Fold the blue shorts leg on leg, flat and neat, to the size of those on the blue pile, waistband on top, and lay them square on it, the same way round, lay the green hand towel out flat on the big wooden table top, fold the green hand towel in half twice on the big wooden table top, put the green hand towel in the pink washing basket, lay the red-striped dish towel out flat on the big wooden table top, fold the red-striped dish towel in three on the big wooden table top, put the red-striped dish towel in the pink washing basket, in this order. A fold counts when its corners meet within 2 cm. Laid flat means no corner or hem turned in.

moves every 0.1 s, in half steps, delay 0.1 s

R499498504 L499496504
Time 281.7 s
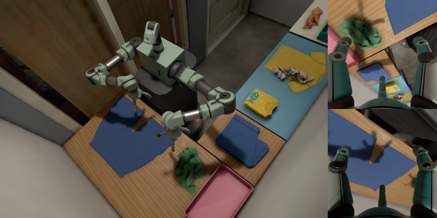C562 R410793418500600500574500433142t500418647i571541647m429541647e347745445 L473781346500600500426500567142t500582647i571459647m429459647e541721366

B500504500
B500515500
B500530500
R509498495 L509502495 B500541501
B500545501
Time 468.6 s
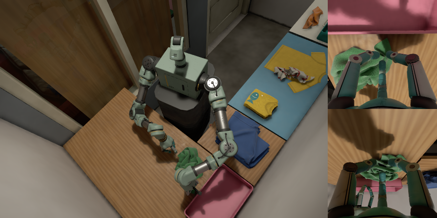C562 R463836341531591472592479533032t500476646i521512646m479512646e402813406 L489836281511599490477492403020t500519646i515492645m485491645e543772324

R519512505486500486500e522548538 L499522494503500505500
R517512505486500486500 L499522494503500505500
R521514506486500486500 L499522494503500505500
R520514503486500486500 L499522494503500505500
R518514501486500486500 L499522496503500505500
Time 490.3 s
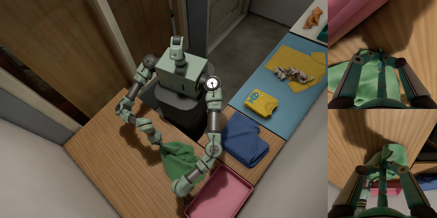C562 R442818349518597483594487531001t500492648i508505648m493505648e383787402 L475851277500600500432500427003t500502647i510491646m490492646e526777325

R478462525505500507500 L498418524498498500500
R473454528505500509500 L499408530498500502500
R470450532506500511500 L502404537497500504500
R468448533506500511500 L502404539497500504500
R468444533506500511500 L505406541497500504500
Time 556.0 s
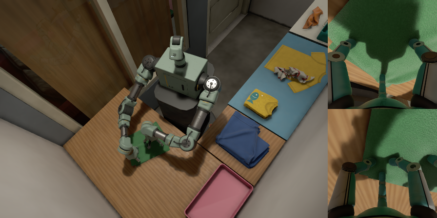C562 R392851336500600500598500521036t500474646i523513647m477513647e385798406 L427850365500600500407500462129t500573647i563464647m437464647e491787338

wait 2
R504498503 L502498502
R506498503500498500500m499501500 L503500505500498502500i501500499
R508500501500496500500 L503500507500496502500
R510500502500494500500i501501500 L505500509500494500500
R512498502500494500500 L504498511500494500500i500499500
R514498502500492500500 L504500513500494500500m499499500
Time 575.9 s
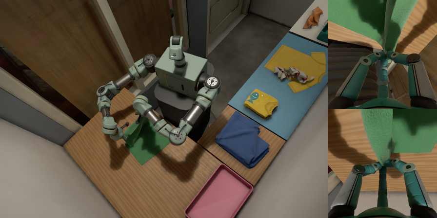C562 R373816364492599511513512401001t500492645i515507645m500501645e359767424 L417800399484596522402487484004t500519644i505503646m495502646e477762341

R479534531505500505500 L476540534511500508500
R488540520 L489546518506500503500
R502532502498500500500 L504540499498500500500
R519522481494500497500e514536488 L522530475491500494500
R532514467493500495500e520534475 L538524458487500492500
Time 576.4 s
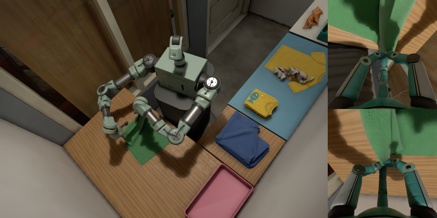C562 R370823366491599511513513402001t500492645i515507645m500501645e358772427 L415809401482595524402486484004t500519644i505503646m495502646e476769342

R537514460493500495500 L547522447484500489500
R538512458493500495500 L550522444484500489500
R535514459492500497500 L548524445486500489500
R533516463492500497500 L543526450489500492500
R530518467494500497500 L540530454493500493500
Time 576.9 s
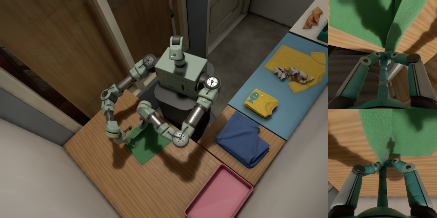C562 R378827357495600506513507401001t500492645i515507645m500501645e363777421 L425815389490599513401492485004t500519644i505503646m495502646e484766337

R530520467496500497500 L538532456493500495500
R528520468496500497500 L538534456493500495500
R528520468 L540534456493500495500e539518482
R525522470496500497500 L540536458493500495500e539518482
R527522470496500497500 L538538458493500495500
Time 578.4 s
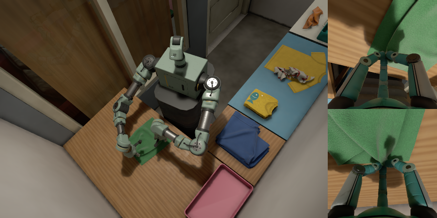C562 R392844337500600500513500401001t500492645i515507645m500501645e380791407 L446841363500600501401500485004t500519644i505503646m495502646e506775328

L509512493
R502500498
L502498500
hold
hold
R499492504 L499490504
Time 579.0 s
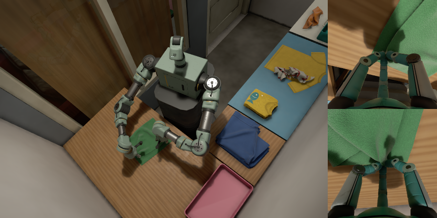C562 R393845336500600500513500401001t500492645i515507645m500501645e381791406 L447843362500600500401500486004t500519644i505503646m495502646e508776328

R499486504 L497482508
R495478505 L492470513
R491472507 L489460518502500500500
R486466510502500500500 L486450524
R486462514 L484446526504500503500
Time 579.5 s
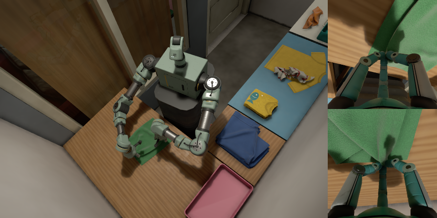C562 R391841337500600500513500401001t500492645i515507645m500501645e379789407 L445837364500600501401500485004t500519644i505503646m495502646e505773328

R485458516 L481442527
R483458515502500502500 L481444529504500503500
R483460517 L479444531
R483460517 L478446533504500501500
R483462519502500500500 L476448533504500503500
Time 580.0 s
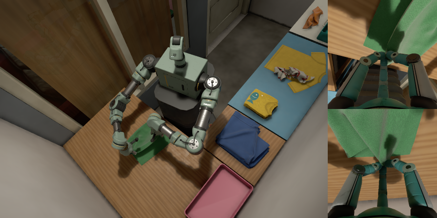C562 R387833340499600501513501401001t500492645i515507645m500501645e374783408 L440825371498600503401498486004t500519644i505503646m495502646e499766329

R480462521504502501500 L476448533504500503500
R482462521504500503500 L476450534505500505500e472486511
R480462523504500503500 L476450534e469490513
R479462527504500503500 L474450536505500505500e469488513
R477462529 L472450536505500505500
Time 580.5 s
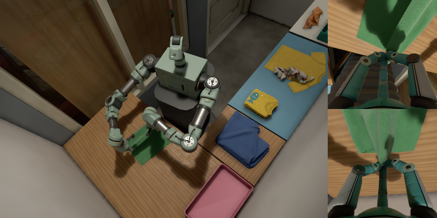C562 R383826344498600503513503401001t500492645i515507645m500501645e371779411 L435816377496600506401497485004t500519644i505503646m495502646e493763331

R477462531504500503500 L471452538507500505500
R477462531 L471452540
R476464533504500503500 L471456542506500503500
R474466534 L469458541505502505500
R474468534504500503500 L469462541507500505500
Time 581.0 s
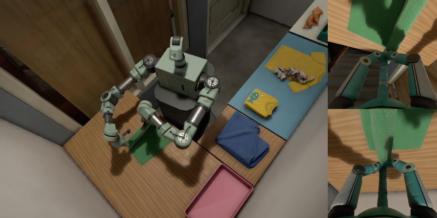C562 R377818352496600505512506401001t500492645i515507645m500501645e364771416 L427805386492599511401494485004t500519644i505503646m495502646e484758336

R472468536504500503500e484486522 L467464541507500505500
R472470536504500503500e484484522 L466466545507500505500
R469468539506500503500e484482526 L466468545509500508500
R467470541505500505500e481476527 L463472549511500510500
R466472545505500505500 L463476549511500510500
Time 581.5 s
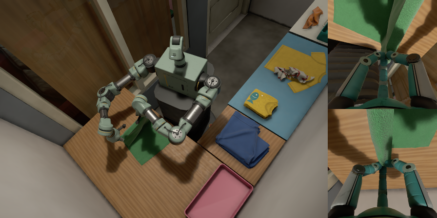C562 R369812360494599508512509401001t500492645i515507645m500501645e359766423 L419798396488598517402490485004t500519644i505503646m495502646e476756341

R466484543505500505500 L466484547511500510500
R467496541505500505500 L471496542511500508500
R474514532506500503500 L481510529509500506500
R484524522 L491520517
R499524504500500500500 L507520495500500500500
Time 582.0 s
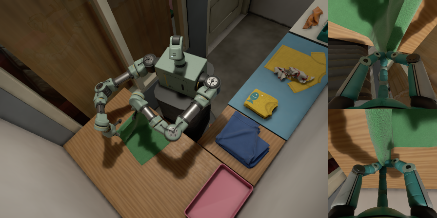C562 R362812368492599512512513402001t500492645i515507645m500501645e356765429 L412798404483596523402487484004t500519644i505503646m495502646e472760345

R514516486498500500500 L522516479494500497500e516510487
R529508472496500497500 L539510462493500495500e528502476
R539504464496500497500 L549508451491500494500e538498470
R542502458494500497500 L554506442491500494500
R544504457494500497500 L555506440491500494500
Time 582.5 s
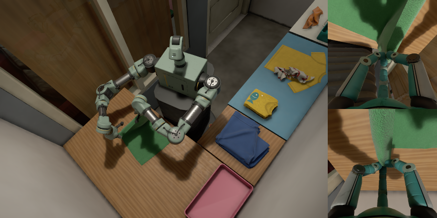C562 R367815362493599510512510401001t500492645i515507645m500501645e358768425 L419801396486597518402489485004t500519644i505503646m495502646e478761340

R542506458494500497500 L552508442491500492500
R539508462494500497500e527522462 L549512447491500492500
R536510466e528528464 L544516453491500492500
R534516469496500497500e528530466 L540520454493500495500
R532520469496500499500e528526466 L538526456493500495500
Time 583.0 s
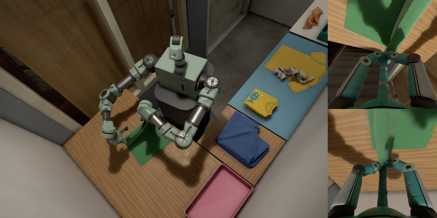C562 R375818353496600506513507401001t500492645i515507645m500501645e364772418 L429805384491599512401493485004t500519644i505503646m495502646e488759333

R532522469496500499500 L538530456493502495500
R532524469496500499500 L538536458493500495500
R531526471494500497500 L535538459493500495500
R529528472 L535540461493500495500
R529530474496500497500 L533542463493500495500
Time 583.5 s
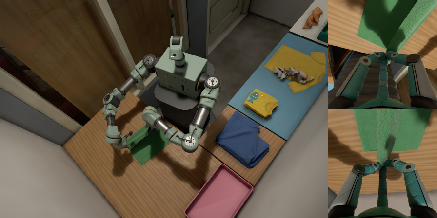C562 R381824346497600504512504401001t500492645i515507645m500501645e369777412 L437813374495600507401496485004t500519644i505503646m495502646e496761329

R526530476496500497500 L530544467495500495500
R526532478 L528546468494500497500
R524532478496500499500 L525546472494500497500
R524532480496500499500 L525548474
R521534481 L524550476496500497500
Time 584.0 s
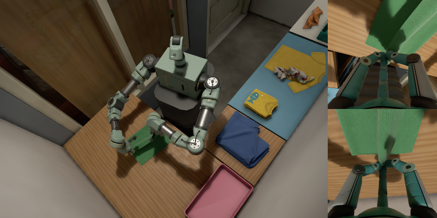C562 R387832341499600501513502401001t500492645i515507645m500501645e374783409 L443824367498600503401498486004t500519644i505503646m495502646e503765327

R521536481 L522554475496500497500
R519538483498500500500 L520556477496500497500
R521540483 L520556479496500497500
R519538485498500500500 L519558481496500497500
R521538485498500498500 L517556481
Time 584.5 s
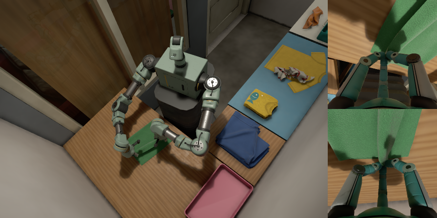C562 R391841336500600501513501401001t500492645i515507645m500501645e380788406 L447836361500600501401500486004t500519644i505503646m495502646e508772327

R516532487 L515554484
R516530490498500500500 L513546486e520536503
R511522494 L510536491
R509516495 L505526493
L502514498
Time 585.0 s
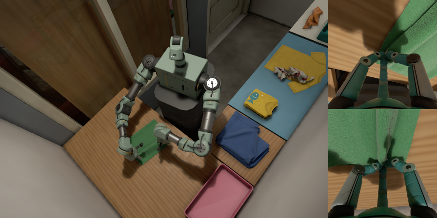C562 R393848334500600500513500401001t500492645i515507645m500501645e384792404 L449846358500600500401501486004t500519644i505503646m495502646e511778327

R504502501
hold
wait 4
R499498504
hold
hold
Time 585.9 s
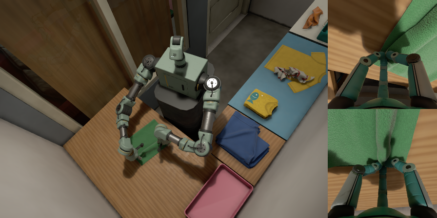C562 R394848334500600500513500401001t500492645i515507645m500501645e384792404 L450847358500600500401500486004t500519644i505503646m495502646e511779327

hold
R502500500 L502502500
R502504498 L504506501
R504506499 L504510499498500500500
R502508498 L504510499
R502508498 L502512498498500502500
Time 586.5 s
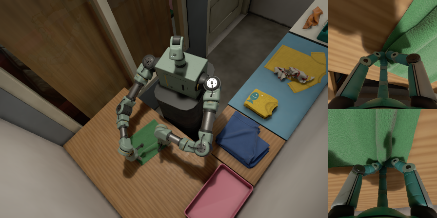C562 R394849333500600500513500401001t500492645i515507645m500501645e385793404 L450849358500600500401500486004t500519644i505503646m495502646e512780328

R502508498 L502512500
R502506498
L502502500
hold
hold
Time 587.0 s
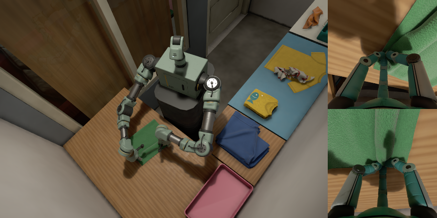C562 R394850332500600500513500401001t500492645i515507645m500501645e386793403 L450851358500600499401500486004t500519644i505503646m495502646e512781328

hold
R501502504502500500500
R501500504
L502500500
R502500502
R502500502
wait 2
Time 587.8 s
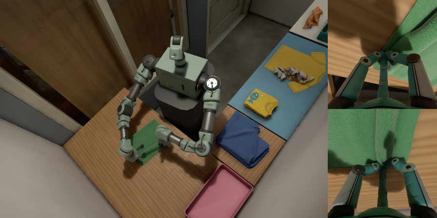C562 R394850332500600500513500401001t500492645i515507645m500501645e386793403 L450851357500600499401500486004t500519644i505503646m495502646e512781328

R502500500t500520487i473486481m523485478 Lt500483491i469513474m529513475
R502500498t500503495i488495492m504496492 L502498502t500494497i490502490m510502491
R503500496t500483501i507506500m480510501 L504498503t500509502i516487500m485487500
R503500496t500481501i514510502m476513502 L506498503t500514503i523483500m476482501
R503498494t500475502i518511503m470518503 Lt500516503i526480500m473481501
R503496494t500485501i512507502m482511502 L506498503t500513502i516488501m479486501
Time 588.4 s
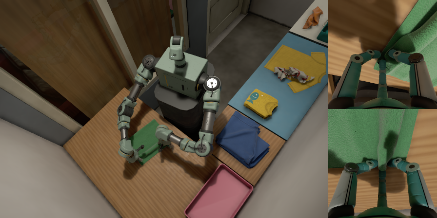C562 R394851331500600501513501401037t500473646i525514646m479512646e387792402 L451851357500600499401500486038t500530646i523489646m478488646e513781328

R503496494t500491501i504502501m492505501 Lt500509501i506495501m486491500
R501496496 L504498503m491494500
R501496496t500502500i496498499m504498499 L504498503t500497500i497502500m502501500
R501498496t500507498i491495497m509495497 L504500503t500488497i489506496m514509497
R503498494t500512497i487492495m514492495 L506500503t500479494i480512491m525515492
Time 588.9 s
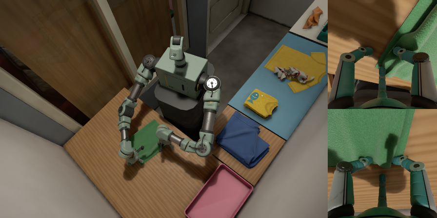C562 R394851330500600501513501401046t500467646i526515646m474515646e388792400 L451851358500600499401500486050t500534646i526485646m470482645e513781327

R503498494t500509498i491495497m509494497 Lt500478492i477513488m526516489
R503498494t500504500i497498500m503498500 L506498501t500488496i488507495m514508495
R501498496 Lt500498501i499501502m502501502
R503500496t500499501i502501502m498501502 L506498503t500503504i506496506m495497506
R503500494t500499501i502501502m498501502 L504500503t500504504i507496506m494496506
